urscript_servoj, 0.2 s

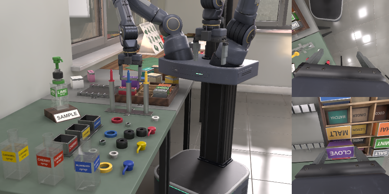R joints 39 43 44 123 -72 52 33, 372 -216 107, 0 0 -100, -42 91 0, 83. L joints -4 16 -2 109 -23 58 15, 409 237 259, 0 0 -100, 0 100 0, 110. Torso joints 530. Base. Camera 1537 862 495, -73 -62 -29, -64 77 0
servoj([0.6748, 0.7480, 0.7645, 2.1446, -1.2540, 0.9025, 0.5694]) # right
rq_move(62) # right
servoj([-0.0731, 0.2768, -0.0371, 1.9068, -0.4037, 1.0102, 0.2628]) # left
rq_move(0) # left
set_torso([0.530])
set_base([0.000, 0.000, 0.0000])

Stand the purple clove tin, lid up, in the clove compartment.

servoj([0.6752, 0.7557, 0.7551, 2.1448, -1.2666, 0.8959, 0.5742]) # right
rq_move(76) # right
set_base([0.000, 0.000, 0.0003])
